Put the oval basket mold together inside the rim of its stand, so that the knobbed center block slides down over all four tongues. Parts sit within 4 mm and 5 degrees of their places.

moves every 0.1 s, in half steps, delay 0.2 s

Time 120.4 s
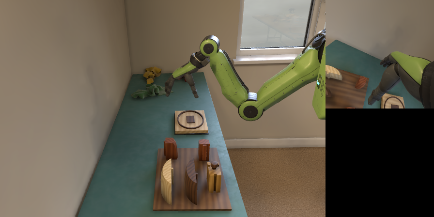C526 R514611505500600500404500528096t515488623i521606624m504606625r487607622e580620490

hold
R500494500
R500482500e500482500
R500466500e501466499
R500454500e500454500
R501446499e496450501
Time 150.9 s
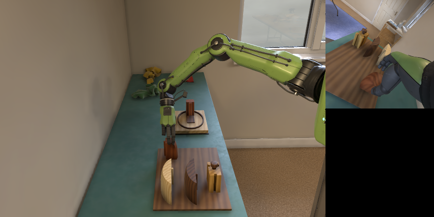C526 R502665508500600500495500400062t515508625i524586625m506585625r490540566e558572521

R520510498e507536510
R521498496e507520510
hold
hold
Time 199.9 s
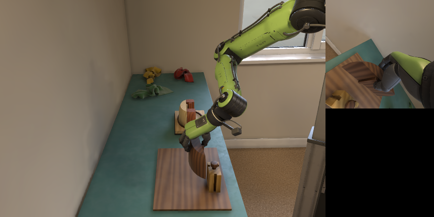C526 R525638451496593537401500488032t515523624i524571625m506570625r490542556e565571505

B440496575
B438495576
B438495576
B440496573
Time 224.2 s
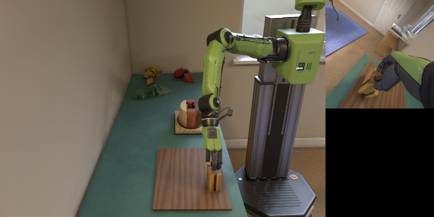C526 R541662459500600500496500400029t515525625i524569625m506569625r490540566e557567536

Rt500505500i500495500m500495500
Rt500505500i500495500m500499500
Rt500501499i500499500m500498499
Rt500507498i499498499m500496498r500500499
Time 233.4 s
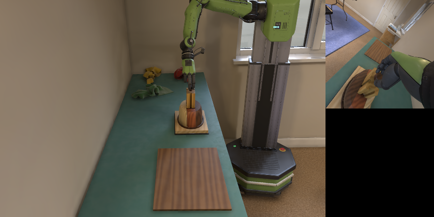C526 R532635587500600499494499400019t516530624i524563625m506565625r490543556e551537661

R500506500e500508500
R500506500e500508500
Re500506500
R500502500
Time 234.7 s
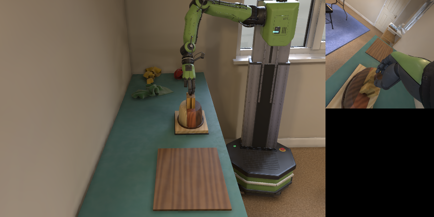C526 R532644587499600499494499400019t516530624i524563625m506565625r490543556e551546660

R501550499e500544497
R500542497e500544500
R499530499e500540506
R499514499e498522504
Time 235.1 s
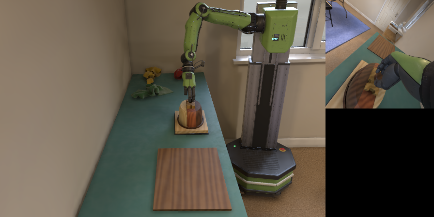C526 R532655587499600500494500400019t515530624i524563625m506565625r490543556e551556660

hold
Rt501514496i498493498m500494499
hold
hold
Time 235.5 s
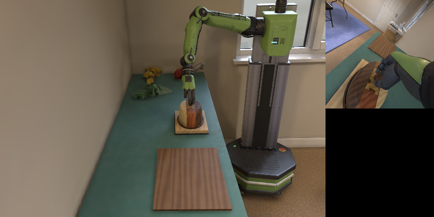C526 R532657587500600499494499400019t515530624i524563625m506565625r490543556e551559660

R500500500
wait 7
Rt501513496m500493497
Rt500506499i500497499m500497499
R501502501t500499500i500501500m500501500
Rt500499500i500502500m500502500
Rt500498500i500503500m500503500
Rt500497500i500504500m500504500
Rt500492500i500508500m500508500r500499503
Rt500484500i500516500m500515500r500498506
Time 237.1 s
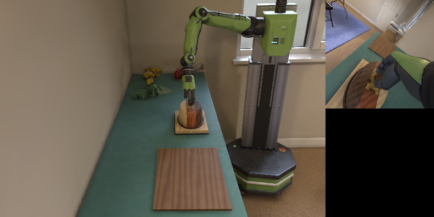C526 R532657587500600499494499400024t515527625i524566625m506568626r490543556e551559660

Rt500478500i500522500m500520499r500497507
Rt500475500i500525500m500523499r500499505
Rt500476498i500524498m500523499r500500504
Rt500484498i500515498m500516500
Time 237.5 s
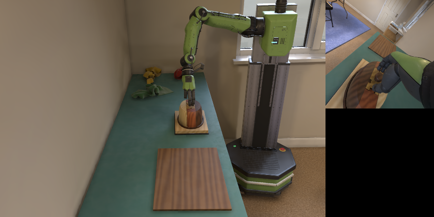C526 R532657587500600499494499400063t515508625i524586626m507587626r490540562e551559660

Ri500506499r500500502
Ri500502500
hold
hold
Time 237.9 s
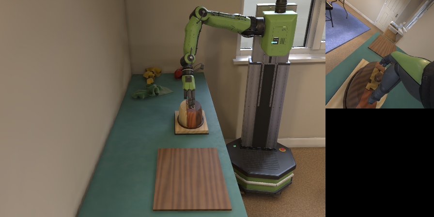C526 R532657587500600499494499400096t515488623i524606624m507606625r490540566e551559660

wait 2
R500498500
R500490500e500490500
R500474500e500474500
R503458500e500462503
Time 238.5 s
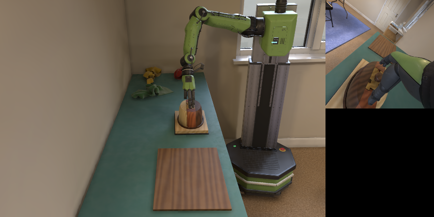C526 R532657587500600499494499400096t515488623i524606624m507606625r490540566e551558660

R503448500e500456506
R501444501e498454507
R500446503e498456507
R501450501e500456503
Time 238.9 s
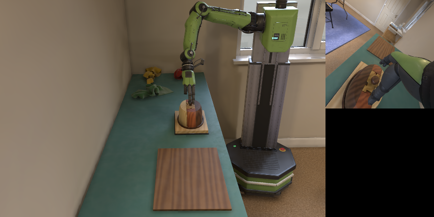C526 R532647587500600499494499400096t515488623i524606624m507606625r490540566e551549661

R501452501e499456501
R503458503e500456500
R503470503e500462497
hold
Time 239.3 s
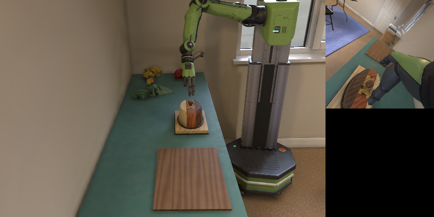C526 R532637587500600498494498400096t515488623i524606624m507606625r490540566e551539661

hold
hold
hold
hold
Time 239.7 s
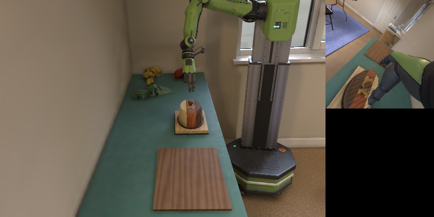C526 R532635587500600499494499400096t515488623i524606624m507606625r490540566e551536660

hold
hold
hold
hold
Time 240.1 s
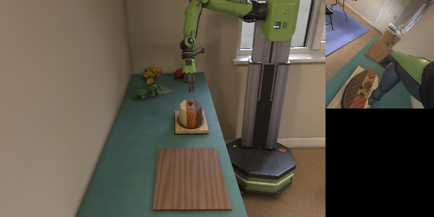C526 R532634587500600499494499400096t515488623i524606624m507606625r490540566e551536660

hold
hold
hold
hold
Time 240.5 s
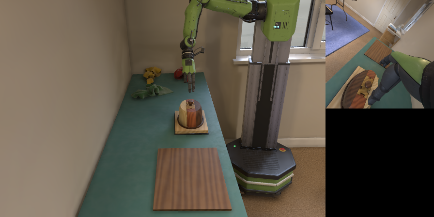C526 R532634587500600499494499400096t515488623i524606624m507606625r490540566e551536660

hold
hold
hold
hold
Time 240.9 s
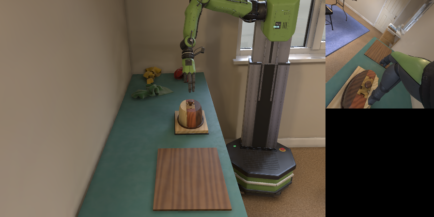C526 R532634587500600499494499400096t515488623i524606624m507606625r490540566e551536660

done
